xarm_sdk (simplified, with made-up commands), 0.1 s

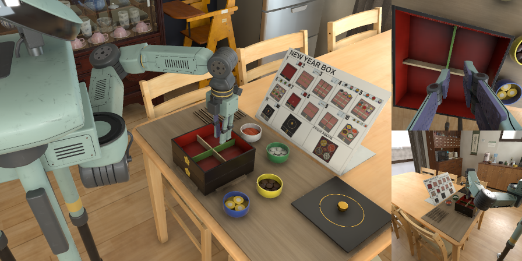R 586 119 861, 0 0 -100, 44 -90 0, 21. Base. Camera 241 -670 1523, 25 76 -60, 94 -34 -3
arm.set_servo_cartesian([586.2, 118.8, 861.3, -179.8, -0.1, 26.0])
arm.set_gripper_position(149)
base.move(0.0, 0.0, 0.0)

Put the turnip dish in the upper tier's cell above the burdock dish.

arm.set_servo_cartesian([650.8, 110.7, 861.3, -179.9, -0.1, 41.1])
base.move(-0.1, -0.1, 0.0)
